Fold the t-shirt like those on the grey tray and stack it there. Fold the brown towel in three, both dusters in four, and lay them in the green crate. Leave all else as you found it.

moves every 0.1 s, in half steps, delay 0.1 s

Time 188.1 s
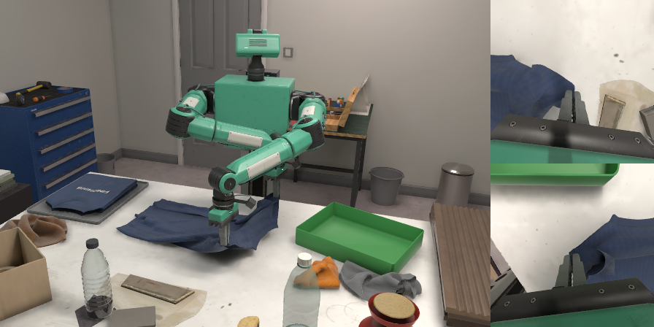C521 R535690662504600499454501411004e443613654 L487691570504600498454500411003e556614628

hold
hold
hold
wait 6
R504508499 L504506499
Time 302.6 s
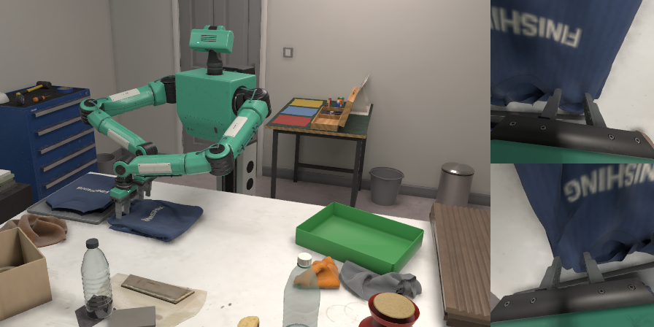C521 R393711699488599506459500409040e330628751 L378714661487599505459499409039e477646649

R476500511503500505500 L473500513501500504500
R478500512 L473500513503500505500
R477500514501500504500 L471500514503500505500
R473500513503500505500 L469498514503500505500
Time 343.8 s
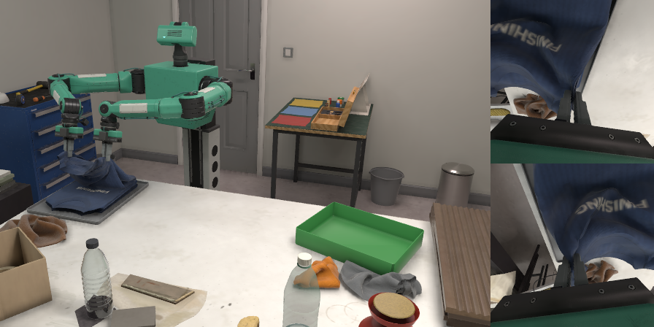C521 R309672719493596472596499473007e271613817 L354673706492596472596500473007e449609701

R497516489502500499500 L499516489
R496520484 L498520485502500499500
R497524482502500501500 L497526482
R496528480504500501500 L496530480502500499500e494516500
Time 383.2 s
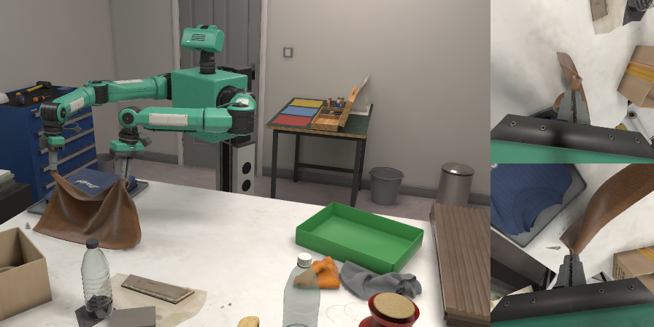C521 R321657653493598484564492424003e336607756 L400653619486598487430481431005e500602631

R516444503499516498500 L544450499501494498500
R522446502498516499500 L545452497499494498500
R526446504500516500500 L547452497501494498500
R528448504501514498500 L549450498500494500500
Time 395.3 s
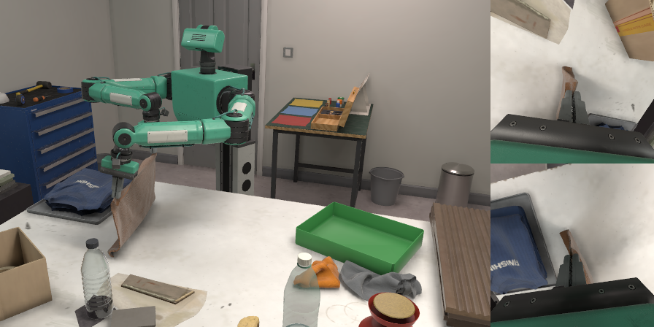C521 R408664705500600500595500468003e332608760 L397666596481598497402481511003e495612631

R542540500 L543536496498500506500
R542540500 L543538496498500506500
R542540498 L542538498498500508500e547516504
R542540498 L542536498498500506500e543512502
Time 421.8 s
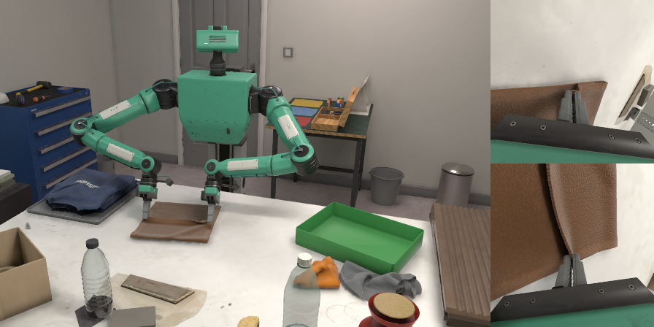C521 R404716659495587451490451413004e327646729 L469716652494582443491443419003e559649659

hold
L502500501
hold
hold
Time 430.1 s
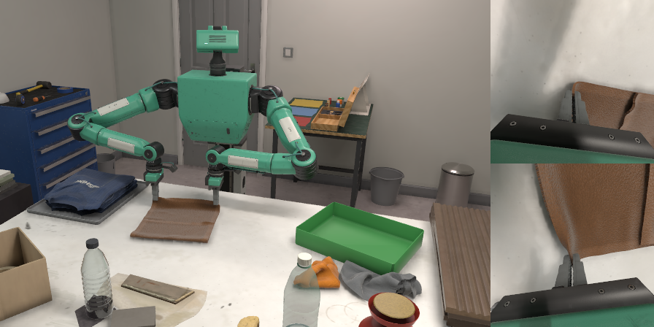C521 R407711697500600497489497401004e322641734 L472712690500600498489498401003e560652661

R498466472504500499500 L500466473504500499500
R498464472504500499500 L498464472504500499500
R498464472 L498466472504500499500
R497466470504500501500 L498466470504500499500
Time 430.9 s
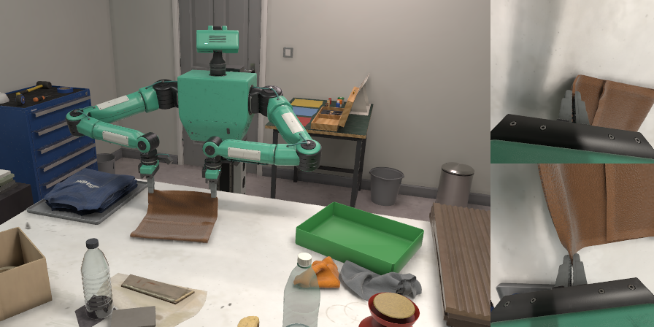C521 R405696684501600503489503401004e324634727 L471697676501600506489506401003e562642658

R497462468506500500500e507476477 L497462468509500498500
R497462468507500498500 L497462468509500498500
R497464468507500498500 L500464466508500500500
R497466468506500500500 L498468466508500500500
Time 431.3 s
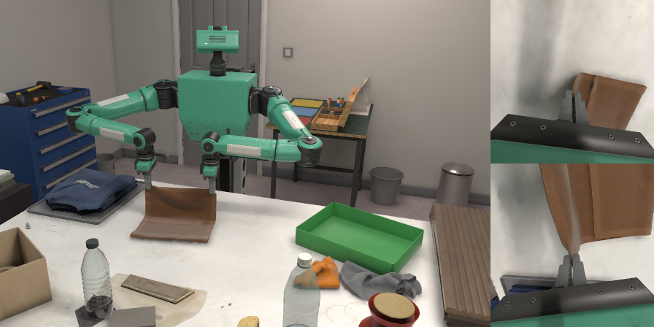C521 R404688676502600508489509401004e326630722 L470689669502599513489513401003e562638656

R498472466508500500500 L498472466509500498500
R498480466508500500500 L498480466509500498500
R496490465506500500500 L498490466511500499500
R496498465508500500500 L497498468511500499500
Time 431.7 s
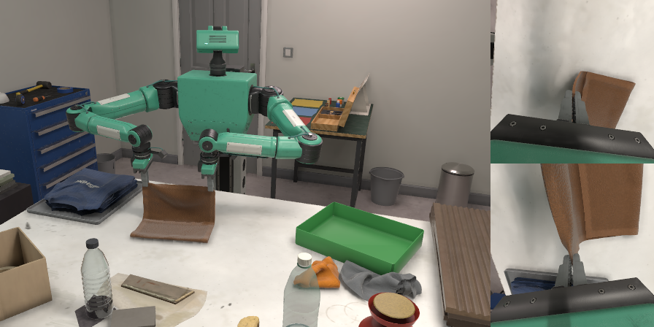C521 R404683668502599514489514402004e329628717 L469684661502598520489520403003e560635655

R498508466509500498500 L496510465511500499500
R498516466509500498500 L496518463513500500500
R496526463511500499500 L498526466513500500500
R496530463511500499500 L498530466511500499500
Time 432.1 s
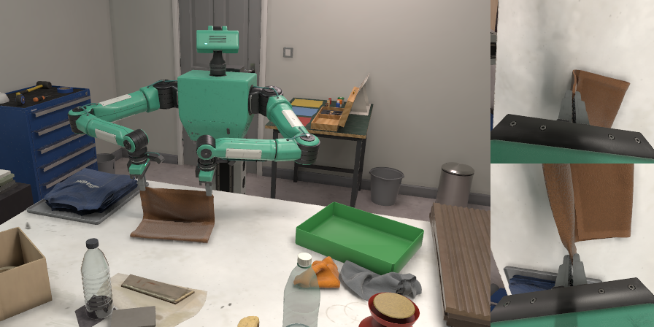C521 R403686660503598521489522403004e334630712 L468687652503596529489529405003e557637655

R498532466509500498500 L496534465513500498500
R497532468509500498500 L496532465513500498500
R497530468508500500500 L497532468511500499500
R497528468508500500500 L498530470511500499500
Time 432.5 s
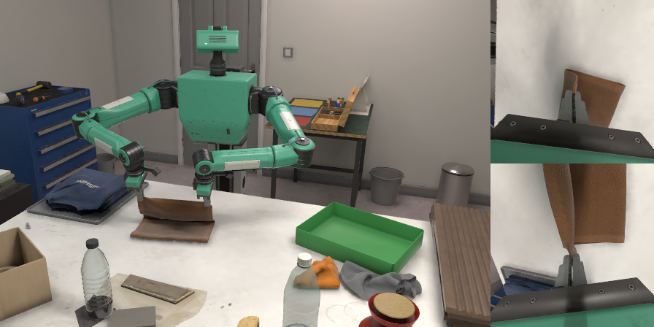C521 R402693652504596529490530405004e340633706 L467695644504592538490539408003e552641654

R497528470508500500500 L498528472511500499500
R498528472509500498500 L496528472509500498500
R497528474507500498500 L498528472509500498500
R497528474506500500500 L499528477508500500500
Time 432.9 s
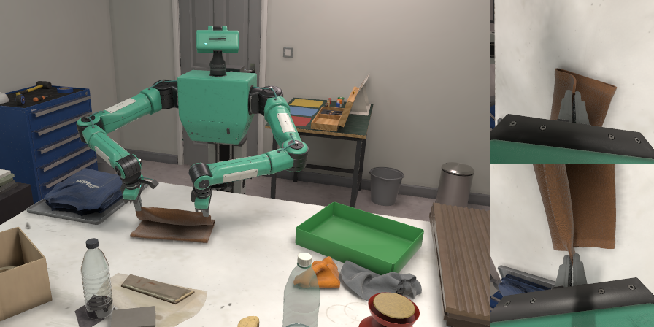C521 R401700645505593536490536407004e346636701 L466702637505589546490546412003e546644654

R499526477506500500500 L498526479508500500500
R500522479506500500500 L499526481507500498500
R499522483504500499500 L499522483507500498500
R498520487504500499500 L498520485506500500500
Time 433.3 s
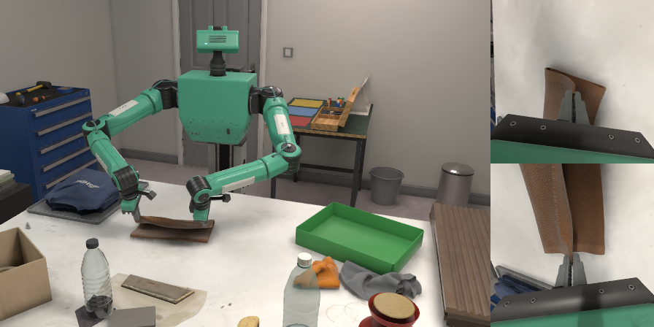C521 R401706639505591540490541409004e352639697 L466708632506586551491552415003e540646654

R499516489504500501500 L499516489504500501500
R500514492504500501500 L500514492504500499500
R500510494 L500510492
R500506494 L499508496
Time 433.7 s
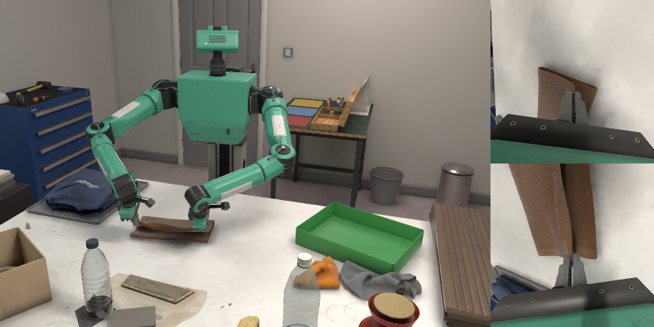C521 R400710637505590543490544411004e356641695 L466712629506583555491555417003e535648654

L500504500500500500500
hold
R501498502
hold
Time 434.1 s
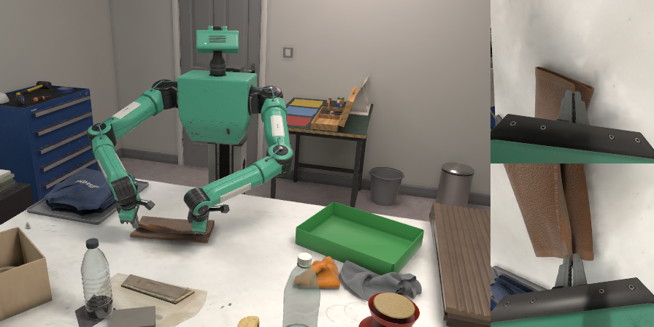C521 R400711636505590543490543410004e357641695 L465713629506583555491555417003e535648654

R501498502502500499500
R502504501 L500502500
R501516496500500500500 L501508496
R502522494 L502512494
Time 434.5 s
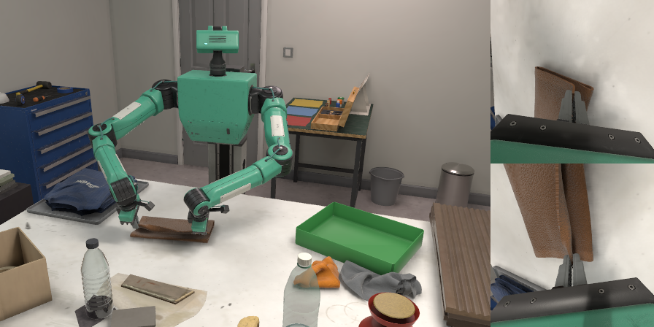C521 R400713635506590544490544411004e358642694 L465714628506583555491555417003e534648654

R501516496 L501510496
R499506498500500500510 L501504498500500500510
R499496496498500501508 L499498496498500501509
R500492492496500501512 L498492491494500500513
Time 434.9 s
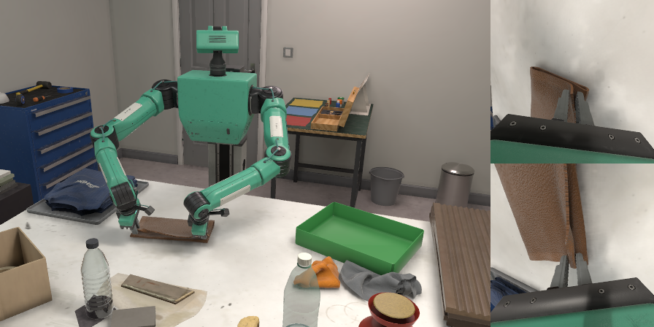C521 R400715634505590543490543411012e360642693 L465716627506584555491555417013e533648654

R501488490491500502500 L499488489489500501500
R500486487487500502516 L500486487485500502525
R498484487483500501500 L500484487479500502500
R498482491479500502506 L501482490474500503531
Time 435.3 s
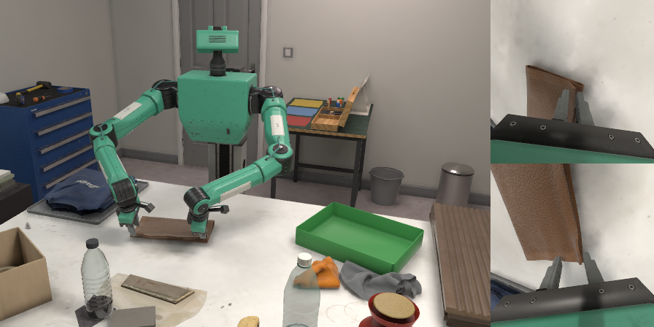C521 R400712631504594535490535407038e357640694 L465713624505589544490545411018e536646654

R501484498476500503500 L501484496470500503500
R501488502476500503500 L501488502470500503506
R501490504477500501500 L501490504472500504500
R501492504483500501500 L501492504478500504500
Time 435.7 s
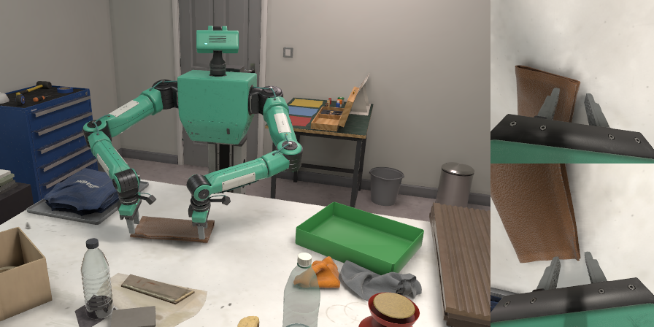C521 R400710630502599517489517402044e349638699 L465711623503597523489523403046e545643654

R501496504492500500500 L501494504489500501500
R501498502498500499503
R499500502
hold
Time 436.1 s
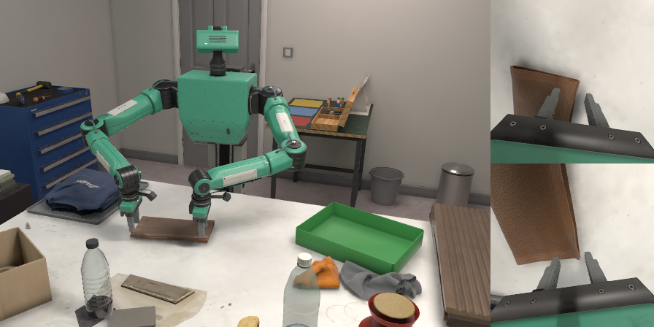C521 R400709630502599513489513402044e348638700 L465710623502598519489519402046e547642654

hold
R501498502500500500503
hold
R499498502
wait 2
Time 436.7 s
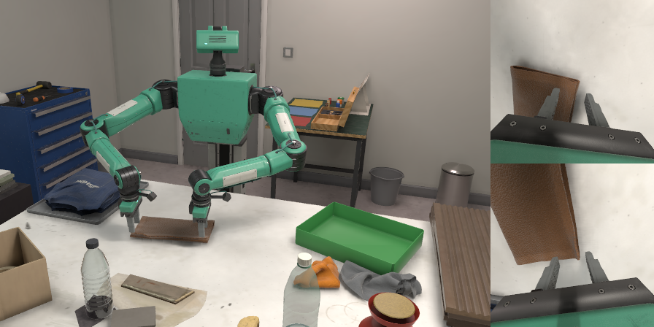C521 R400709630502599513489514402047e348638700 L465710623502598519489519402046e547642654

hold
R503502503 L499504504498500499500
R505510504498500501500 L496512505496500501500
R507514504 L494516507496500501500
R510516503498500501500 L493516508496500501500
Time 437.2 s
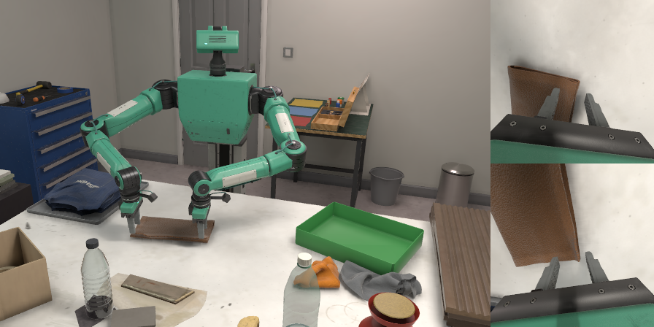C521 R401712631502599513489513401047e348639701 L464713624502599517489517402046e547643654

R510516503 L493518508494500500500
R509516505496500499500 L493518508494500500500
R507514504 L493516508496500501500
R505510504 L496512507498500501500
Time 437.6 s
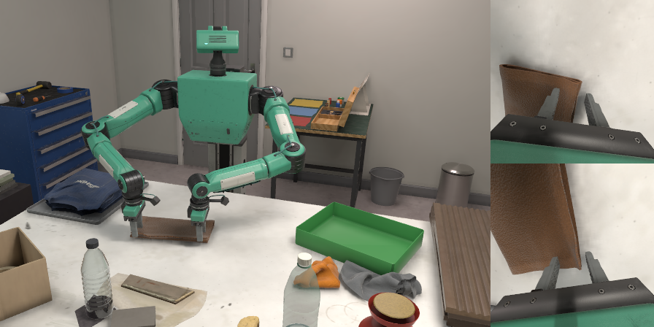C521 R402715631502599510489511401047e349641701 L462717625502599513489513401046e546645655

hold
R503500503
hold
hold
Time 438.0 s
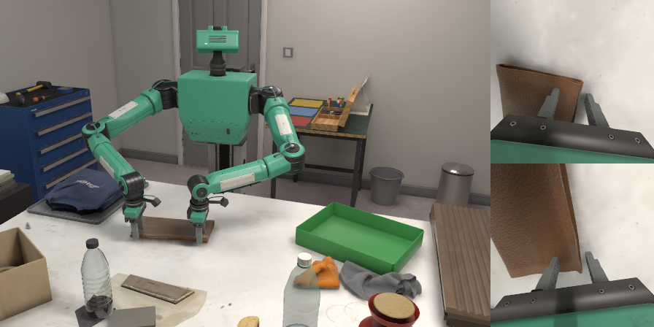C521 R403716631502599510489511401047e349642701 L462718626501599512489512401046e546646655

R499498502 L499498502
R499502502 L499502502498500499500
R499506502 L501504502
R501506502499500502500 L501506502
R501506502 L501506502
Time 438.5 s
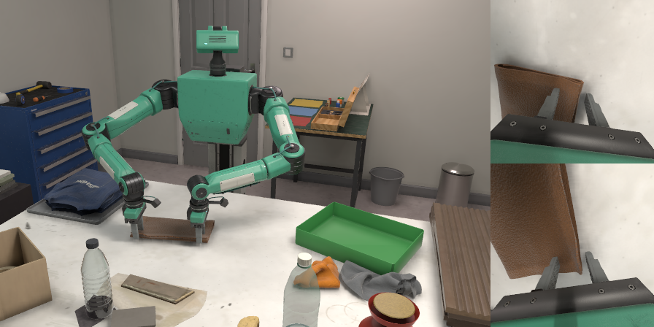C521 R403718631502599510489511401047e349642701 L462719626502599512489512401046e546646655

R501506502 L501506502
R501506502 L501506502
R501506502 L501506504
R501506502 L501506504
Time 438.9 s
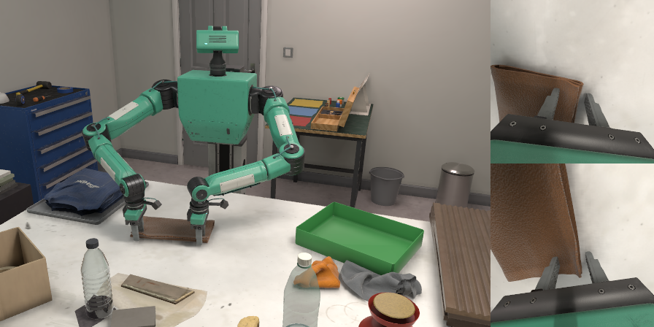C521 R403719631501599510489511401047e350643701 L462720626502599512489512401046e546647655

R501506502 L501506502
R501506502 L501506502
R501506502 L501506504
R501506504498500499494 L501504504500500500495
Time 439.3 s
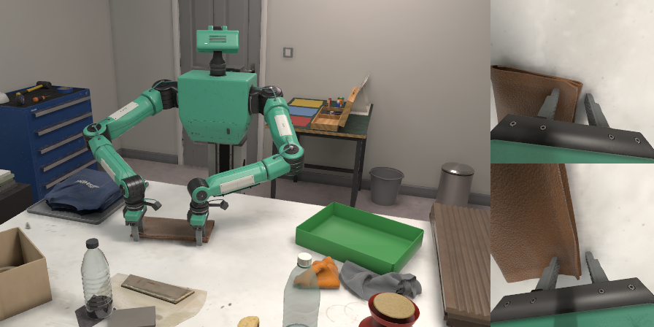C521 R403720631501599511489511401047e350643700 L462721626501599512489512401046e546647655

L501504504
R501504504500500500494 L500506506500500500491
R500506506 L500506506
R500506506498500499495 L502506507500500500495
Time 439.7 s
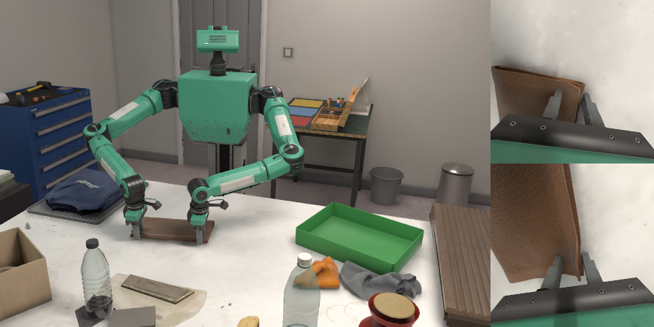C521 R403720632501599511489511401035e350643701 L462721627501599512489512401036e546647655

R500506508 L502504507
R500508506500500500495 L502506507498500499494
R500506508 L502506507
R500506506500500500494 L502506507500500500495
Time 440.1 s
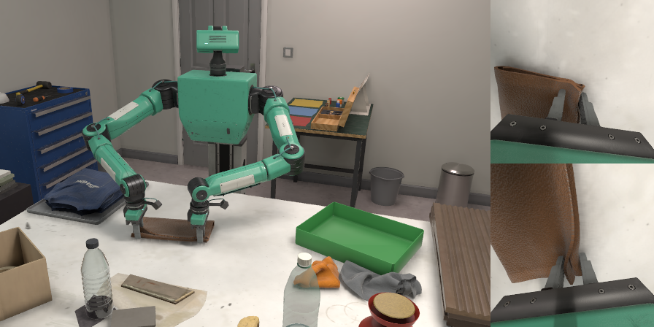C521 R403720633502599511489511401022e349643701 L462721628502599512489512401021e546647655

R502506509 L502506507
R500506506498500499494 L502506507500500500494
R500508508 L502506509
R500508508499500502493 L502506507500500500494
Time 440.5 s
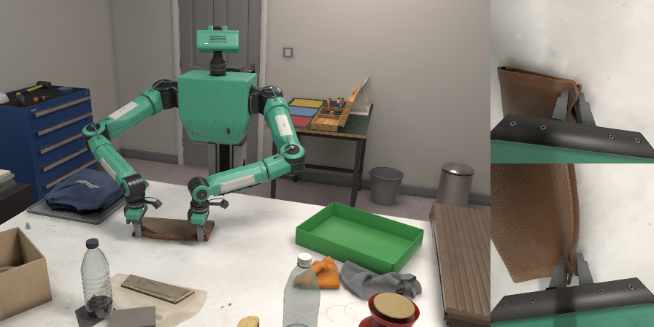C521 R403720634502599510489510401017e348643702 L462721629501599512489512401016e547647655

R500506508 L503506509
R500506506500500500493 L502506507500500500496
R500506508 L502506507
R500506508500500500494 L503506509500498500495
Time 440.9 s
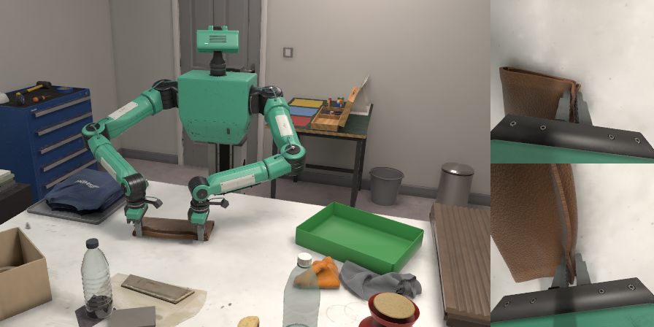C521 R403719635502599510489510401012e348643702 L462721629501599512488512401009e547647656

R502506509500500500494 L503506509500498500495
R502508509500500500495 L503506509
R500506508
L503504505
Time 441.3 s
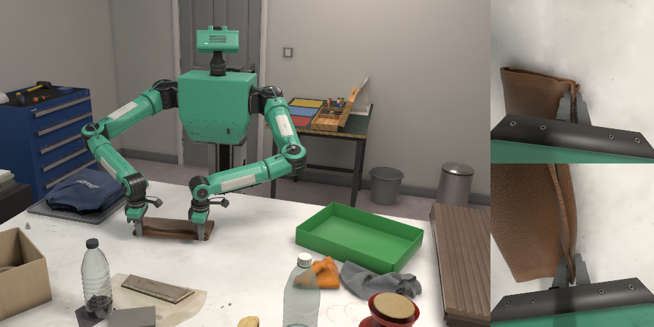C521 R404719636502599510489510401011e347643703 L463721630501599512489512401007e548648656

hold
L503506503
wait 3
L503504503
R500498508 L503496505
R501486511 L503484505
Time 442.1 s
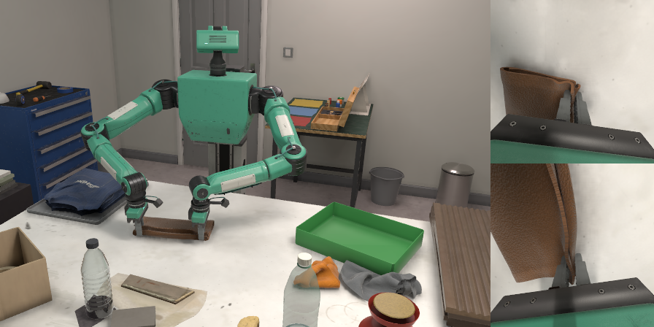C521 R404719636502599510489510401011e347643703 L463721631501599512489512401007e548647656

R502472515 L502468507
R502458520 L503454511
R503448526498500501500 L502446520498502499500
R505444533496500501500 L503444526496500499500
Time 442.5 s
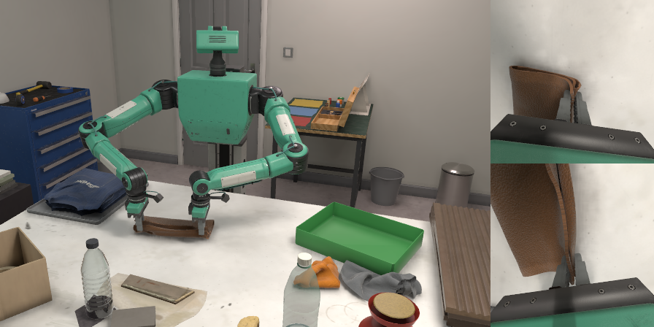C521 R404712639502600510489510401010e343639705 L463713632501599512489512401007e550644655

R504444535 L503444532496500501500
R504446535498500499500 L504444535496500501500
R505444533496500501500 L506444535
R503444530 L506444535498500499500
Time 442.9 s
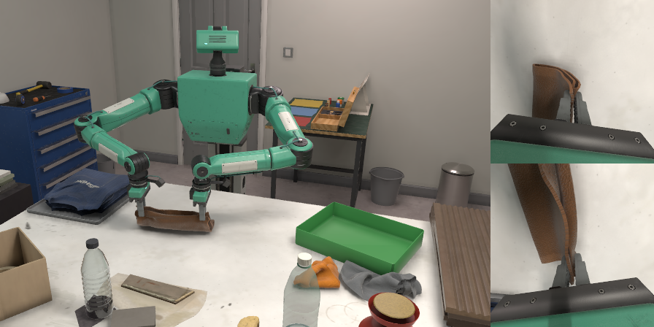C521 R405700646501600507489507401010e337634709 L464701639501600508489508401007e554639654

R503442526498500499500 L504442528496500501500
R502442521498500499500 L502442521496500501500
R503440518496500501500 L503438518
R503440518496500501500 L504440516496500499500
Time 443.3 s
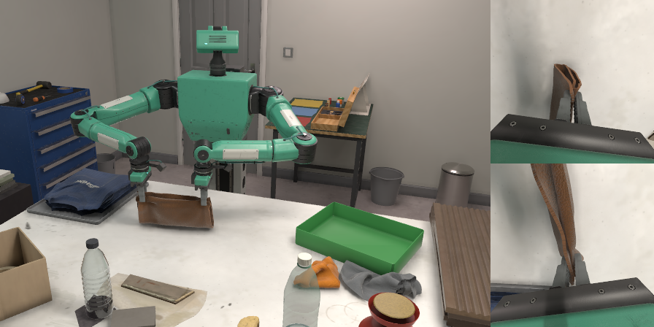C521 R405688651501600504489504401010e334629711 L464688644500600505489505401007e556633653

R502438515496500501500 L502438515496500501500
R502438515 L502436515496500501500
R502438513498500501500 L502438513
R501440511496500501500 L503442509496500499500
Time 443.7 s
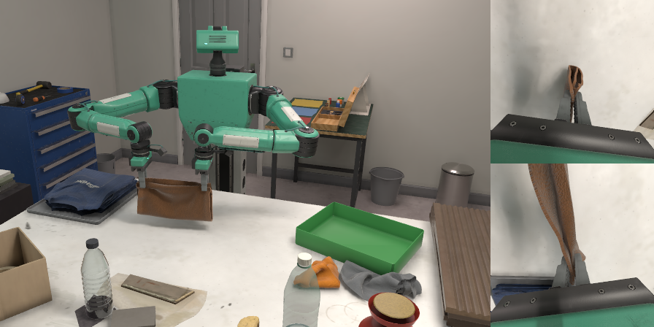C521 R405674655501600501489501401010e332623712 L465674647500600503489502401007e557626653

R502446507 L502446507
R502454507498500499500 L500454506498500501500
R501464504 L501464504498500501500
R501476502498500501500 L501476502
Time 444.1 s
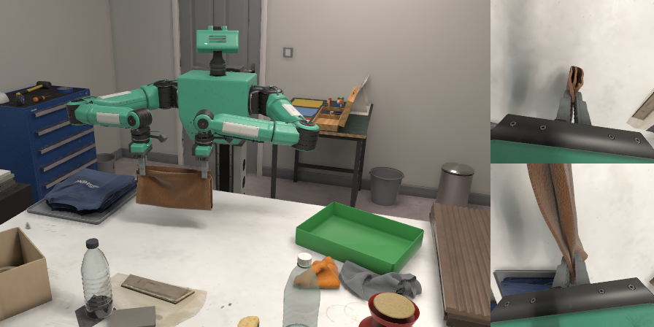C521 R405663656501600499489499401010e331619713 L465664648500600501489501401007e557621652

R502486501 L501486502498500499500
hold
hold
hold
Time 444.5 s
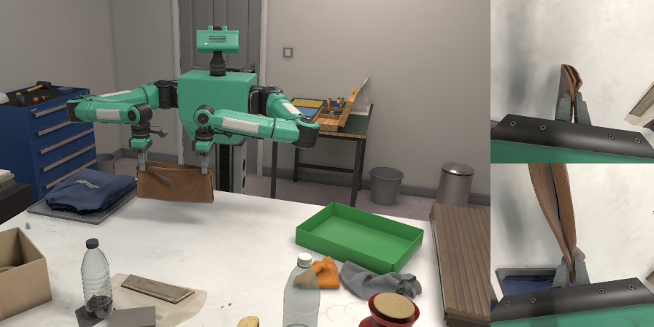C521 R406661656500600498489498401010e331618713 L465661648500600500489500401007e556620652

hold
hold
hold
hold
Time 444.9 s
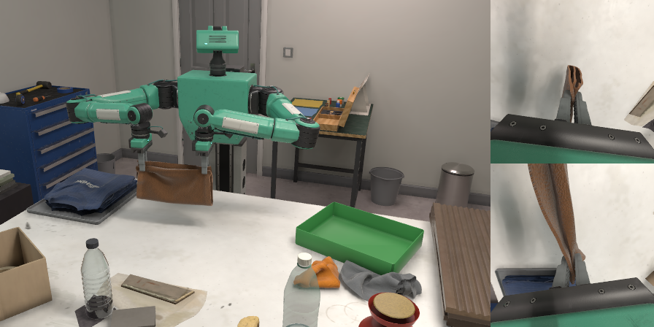C521 R406661656500600498489498401010e331618713 L465661648500600500489500401007e556621652

hold
hold
hold
hold
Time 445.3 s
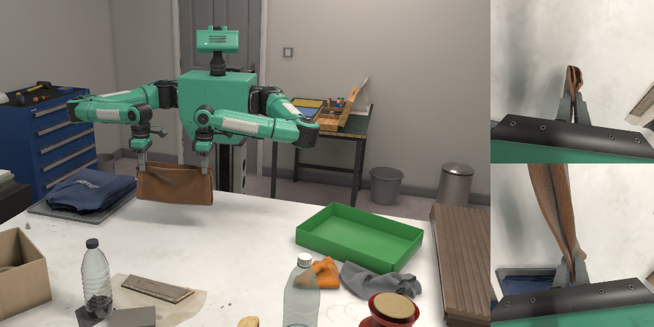C521 R406661656500600498489498401010e331618713 L465661648500600500489500401007e557621652

hold
hold
hold
hold
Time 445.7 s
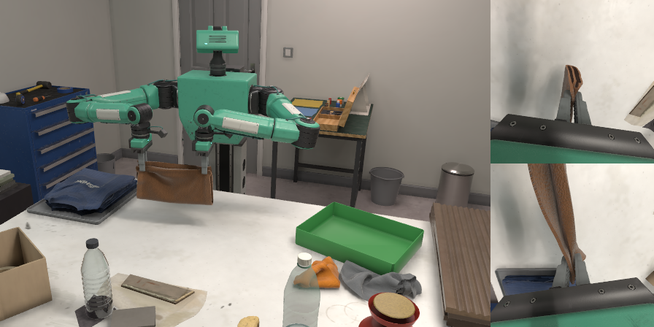C521 R406661656500600498489498401010e331618713 L465661648500600500489500401007e557621652

hold
hold
hold
hold
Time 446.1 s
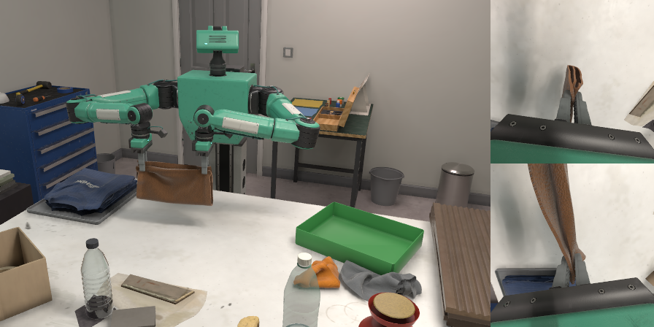C521 R406661656500600498489498401010e331618713 L465661648500600500489500401007e557621652

hold
hold
hold
hold
